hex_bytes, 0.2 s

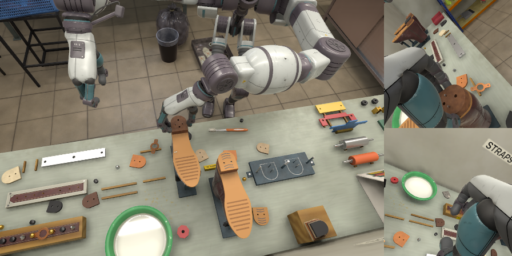R -250 532 427, 0 100 0, -7 0 -100, 30, tips 24 24 133, 24 93 135, 9 54 92. L -24 687 422, 1 99 -12, 98 1 18, 51, tips 21 -21 153, 29 -92 154, 6 -93 154. Base. Camera 909, 3 86 51, 100 -3 0

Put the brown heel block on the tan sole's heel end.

800800800800800800C0E800800800800800800800800800808807849800800800B1C800800800800800800800800800800800800
